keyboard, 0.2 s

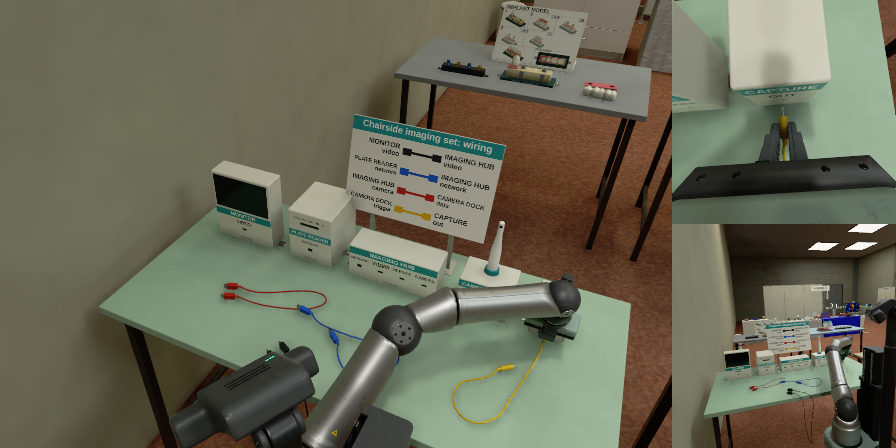R 511 1016 929, 18 91 38, 90 0 -44, 11. Base. Camera 1071, 0 59 81, 100 0 0

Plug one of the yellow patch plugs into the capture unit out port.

> d3 w4 x5
